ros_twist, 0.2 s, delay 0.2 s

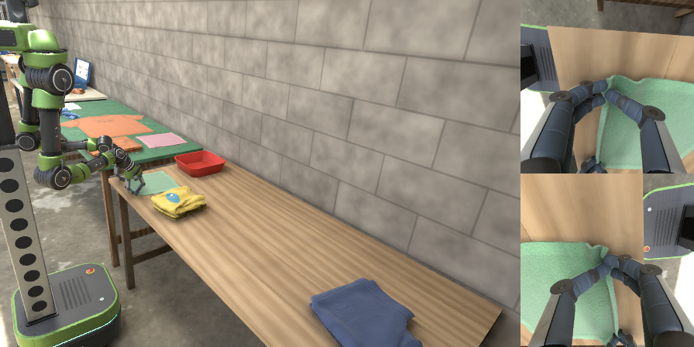R 398 -67 15, 6 1 -100, -100 4 -6, 0, tips 0 -4 140, 12 4 143, -12 10 145. L 399 134 15, 7 0 -100, 100 3 7, 0, tips 0 5 141, 12 -8 144, -12 -8 144. Base. Camera -76 -1703 850, 57 72 -39, 80 -60 7

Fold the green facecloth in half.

right_twist: {linear: {x: 0.014, y: 0.001, z: 0.067}, angular: {x: -0.01, y: 0.06, z: -0.04}}
right_gripper: {position: 0.000}
right_thumb: {thumb_x: 0.000, thumb_y: 0.000, thumb_z: 0.000}
right_index: {index_x: 0.000, index_y: 0.000, index_z: 0.000}
right_middle: {middle_x: 0.000, middle_y: 0.000, middle_z: 0.000}
left_twist: {linear: {x: 0.013, y: -0.004, z: 0.066}, angular: {x: 0.02, y: 0.04, z: 0.04}}
left_gripper: {position: 0.000}
left_thumb: {thumb_x: 0.000, thumb_y: 0.000, thumb_z: 0.000}
left_index: {index_x: 0.000, index_y: 0.000, index_z: 0.000}
left_middle: {middle_x: 0.000, middle_y: 0.000, middle_z: 0.000}
cmd_vel: {linear: {x: 0.000, y: 0.000}, angular: {z: 0.00}}
